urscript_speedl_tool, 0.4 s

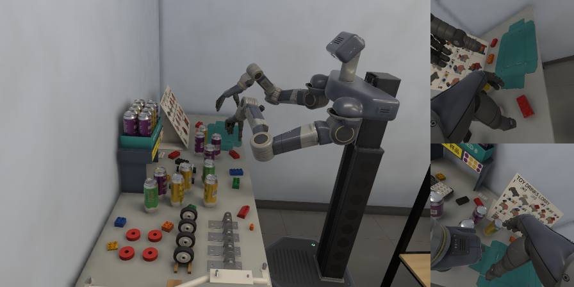R 104 502 1529, 0 100 0, -100 0 8, 96, tips 15 -12 123, 21 106 124, 4 106 125, -13 107 122, -28 104 102. L 143 621 1470, 0 100 -1, 47 0 -88, 75, tips 15 -2 125, 24 -92 125, 6 -92 125, -10 -40 66, -21 -39 60. Base. Camera 1568, 3 42 91, 100 -6 0

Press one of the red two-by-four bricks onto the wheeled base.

speedl(in_tool([0.000, 0.000, 0.000, 0.00, 0.00, 0.00]), a=5) # right
rq_move(0) # right
set_thumb([0.000, 0.000, 0.000]) # right
set_index([0.000, 0.000, 0.000]) # right
set_middle([0.000, 0.000, 0.000]) # right
set_ring([0.000, 0.000, 0.000]) # right
set_little([0.000, 0.000, 0.000]) # right
speedl(in_tool([0.021, -0.006, 0.142, 0.00, 0.00, 0.08]), a=5) # left
rq_move(54) # left
set_thumb([0.000, 0.000, -0.003]) # left
set_index([0.000, 0.000, 0.000]) # left
set_middle([0.000, 0.000, 0.000]) # left
set_ring([0.000, 0.000, 0.000]) # left
set_little([0.000, 0.000, 0.000]) # left
set_base([0.000, 0.000, 0.000])
